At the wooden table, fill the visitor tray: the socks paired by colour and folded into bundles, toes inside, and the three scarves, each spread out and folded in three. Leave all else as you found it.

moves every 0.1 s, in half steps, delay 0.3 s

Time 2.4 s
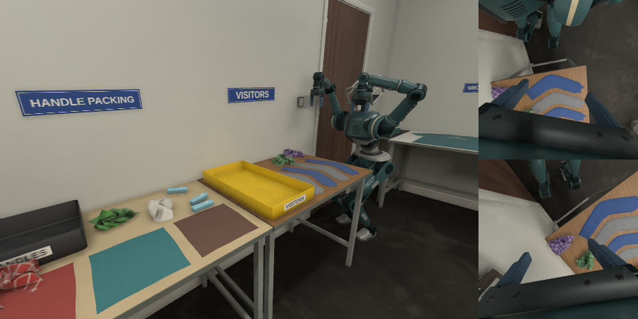C517 R648528680500600500525500403110e694492736 L699534617500600499525499403110e760503579

R500460500e500460500 L500460500e500460500
R500460500e500460500 L500460500e500460500
R500462500e500460500 L500462500e500460500
R500462500e500460500 L500462500e500460500
R500462500e499460502 L500462500e500460500
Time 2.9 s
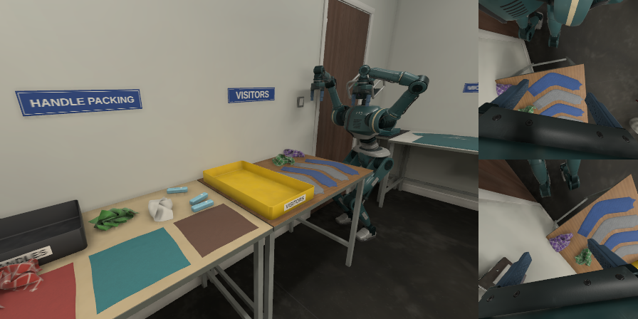C517 R648517680500600500524500403110e694481736 L699523617500600499525499403110e760491579

R500466500e501460503 L500466500e501462498
R500474500e501462503 L500476500e500466496
R500484500e501476503 L500484500e499478497
hold
hold
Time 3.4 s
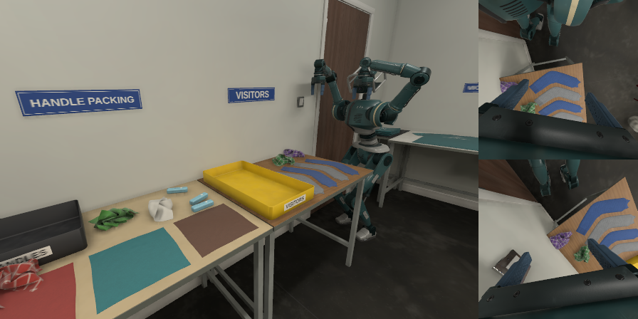C517 R648507680500600500525500403110e694470736 L699513617500600499525499403110e760481579

hold
hold
hold
E502500
E517503
E546508
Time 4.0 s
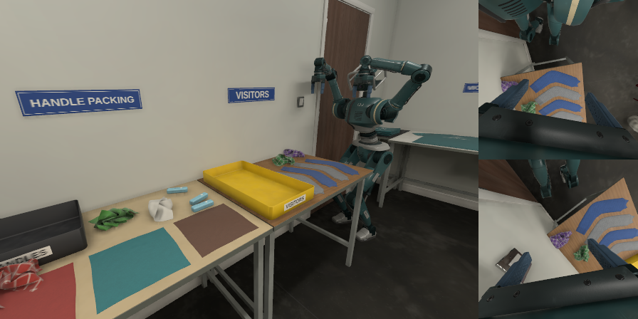C517 R648506680500600500524500403110e694469737 L699512617500600499525499403110e760480579

E580513
E609518
E627521
E630521
E618519
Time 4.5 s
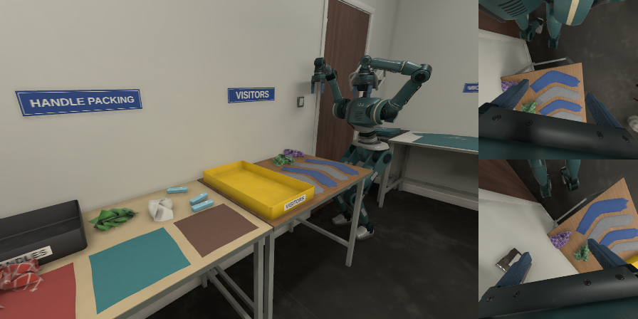C517 R648506680500600500524500403110e694469737 L699512617500600499525499403110e760480579

E591515
E555509
hold
hold
hold
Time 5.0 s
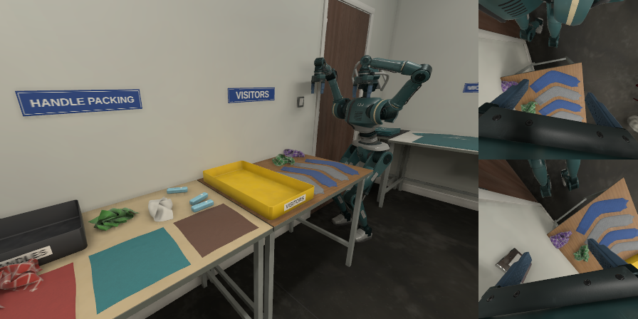C517 R648506680500600500524500403110e694469737 L699512617500600499525499403110e760480579

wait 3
E498501
E485504
E459511
E426519
E394527
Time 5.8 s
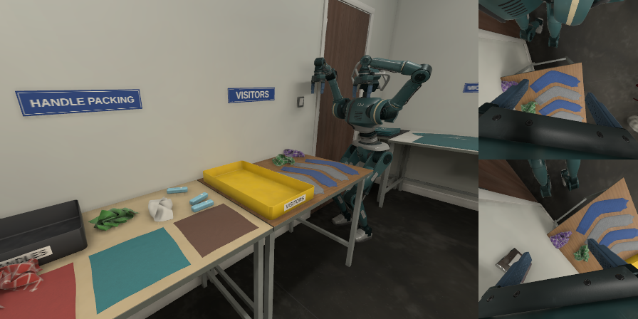C517 R648506680500600500524500403110e694469737 L699512617500600499525499403110e760480579

E369533
E355537
E352538
E362536
E381531
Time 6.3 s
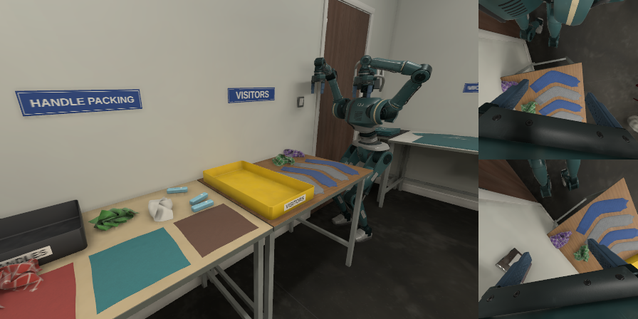C517 R648506680500600500524500403110e694469737 L699512617500600499525499403110e760480579

E410523
E445514
hold
hold
hold
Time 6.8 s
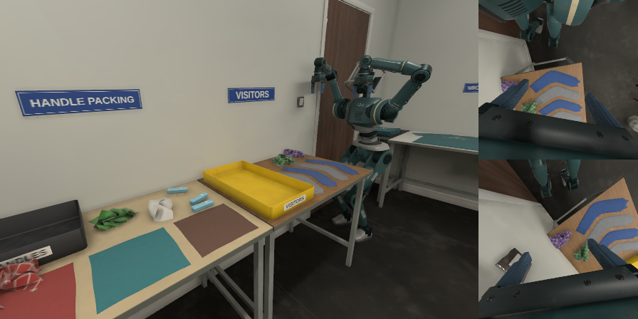C517 R648506680500600500524500403110e694469737 L699512617500600499525499403110e760480579

hold
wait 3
B499502499
B496505497
B493508495
B490512492
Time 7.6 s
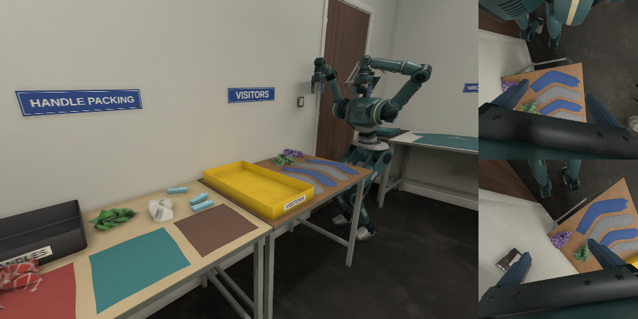C517 R648506680500600500524500403110e694469736 L699512617500600499525499403110e760480579

B487516490
B484520488
B481523486
B479525484
B477528482
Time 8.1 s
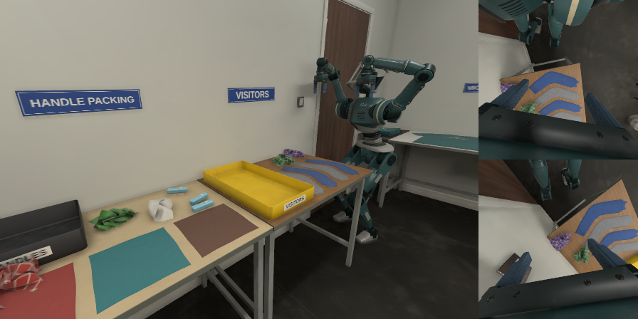C517 R654506678501600500522500402110e703469733 L703512614500600499522499402110e764480573

B475531480
B474533479
B472535479
B471536478
B470537476
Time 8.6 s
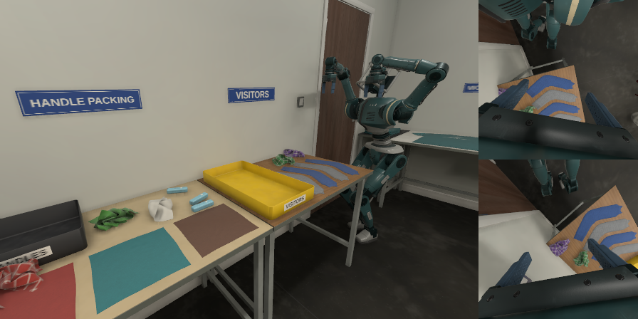C517 R672506672500600500514500401110e723469723 L716512604500600499514499401110e772480560

B470538476
B469539476
B469539476
B469539476
B470538476
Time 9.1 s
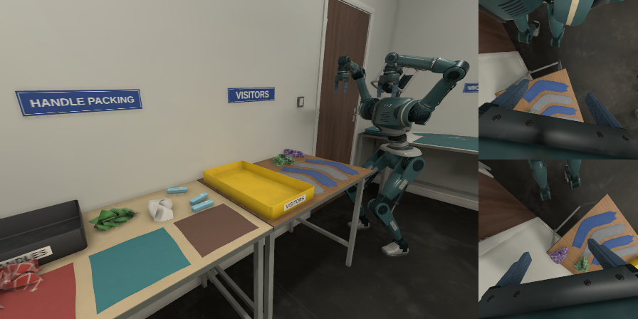C517 R691506663500600500505500400110e747469709 L729512591500600499505499400110e781480542

B471537477
B472535478
B473533479
B474531480
B476529482
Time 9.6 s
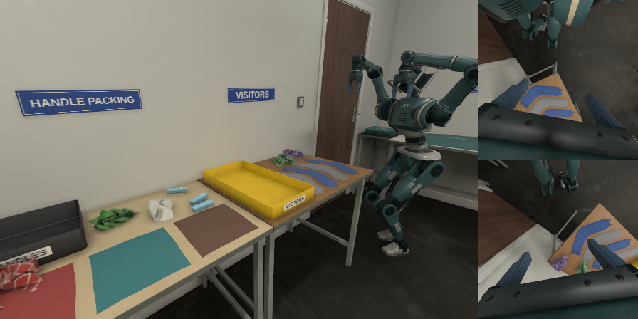C517 R710506651500600500496500400110e770469693 L741512577500600499496499400110e789480523

B479527483
B481524485
B484520487
B486517489
B489514491
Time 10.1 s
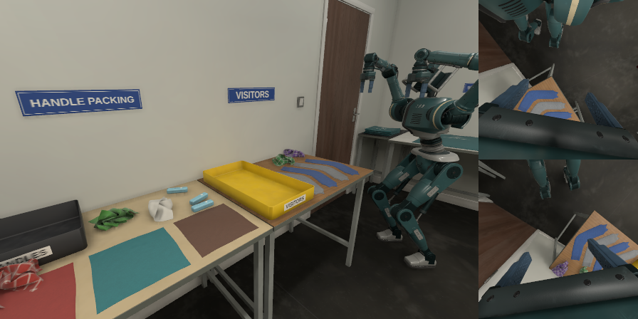C517 R723506643500600500490500401110e786469680 L749512567500600499490499400110e793480509

B492510494
B495506497
hold
B499502498
B499504496
